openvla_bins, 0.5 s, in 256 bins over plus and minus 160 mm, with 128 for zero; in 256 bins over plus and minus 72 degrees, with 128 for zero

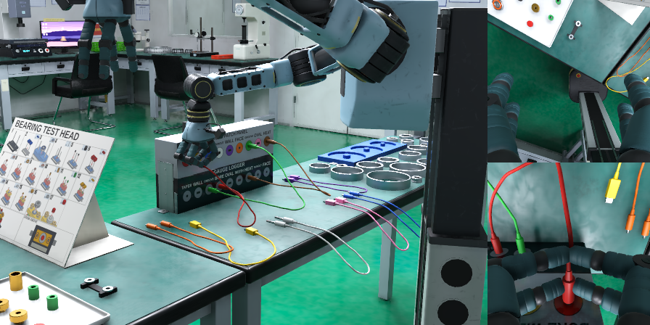R -124 18 1650, -3 96 27, -64 18 -75, 0, tips 19 -5 108, 19 6 108, -19 11 107, -19 -11 107. L -237 -167 1083, 0 97 24, 20 -23 95, 112, tips 19 66 131, 19 -66 131, -19 -66 131, -19 66 131. Base. Camera 538, 0 -97 -24

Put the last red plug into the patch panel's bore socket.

122 127 132 128 128 128 0 128 128 128 128 128 128 128 128 128 128 128 128 129 128 127 128 128 128 255 128 128 128 128 128 128 128 128 128 128 128 128 128 128 128
